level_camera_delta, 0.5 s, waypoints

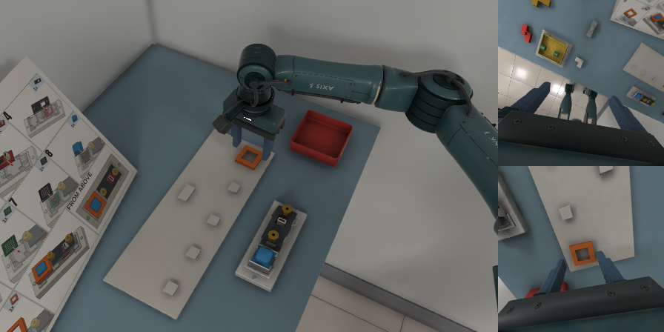R 31 690 566, 0 100 -1, -87 0 49, 58. L -118 411 -1, 0 100 0, 22 0 98, 110. Base. Camera 739, 3 80 60, 100 -4 0

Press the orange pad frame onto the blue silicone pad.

R500501501500501500500 L500500500
